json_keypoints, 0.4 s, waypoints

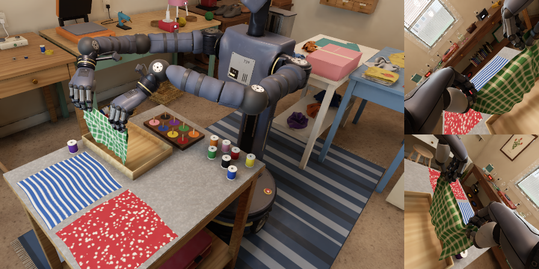R 719 -210 968, 17 16 -97, 64 73 23, 0, tips 16 44 122, 21 58 125, 4 54 124, -13 52 122, -27 54 109. L 703 -36 972, 24 1 -97, -96 16 -24, 0, tips 16 -46 121, 21 -58 125, 4 -56 124, -13 -53 122, -28 -55 109. Base. Camera 1101 669 1525, -61 -53 -59, -69 72 7
{"right": {"points": [698.1, -229.4, 1085.1, 712.3, -217.7, 966.1, 725.2, -203.1, 970.7], "thumb": [16.4, 44.3, 121.8], "index": [21.0, 58.1, 124.9], "middle": [4.3, 54.4, 123.9], "ring": [-12.8, 51.9, 121.6], "little": [-27.1, 54.4, 109.4]}, "left": {"points": [674.0, -37.4, 1088.2, 693.2, -34.8, 969.3, 712.4, -37.9, 974.0], "thumb": [15.8, -46.1, 121.3], "index": [21.1, -57.7, 124.6], "middle": [4.1, -55.5, 123.8], "ring": [-12.7, -53.4, 121.6], "little": [-28.1, -55.5, 109.4]}, "base": [0.0, 0.0, 0.000]}

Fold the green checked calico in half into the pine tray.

{"right": {"points": [710.8, -231.3, 1077.0, 723.4, -217.3, 958.1, 734.0, -201.0, 962.8], "thumb": [17.6, 57.4, 115.3], "index": [19.8, 46.5, 120.6], "middle": [4.5, 51.2, 122.4], "ring": [-12.8, 52.8, 121.6], "little": [-27.2, 54.3, 109.4]}, "left": {"points": [683.8, -36.4, 1080.1, 703.1, -33.6, 961.3, 722.3, -36.6, 966.0], "thumb": [17.1, -59.1, 115.3], "index": [20.3, -46.8, 120.5], "middle": [4.4, -52.7, 122.5], "ring": [-12.7, -53.8, 121.6], "little": [-27.9, -56.3, 109.4]}, "base": [0.0, 0.0, 0.001]}
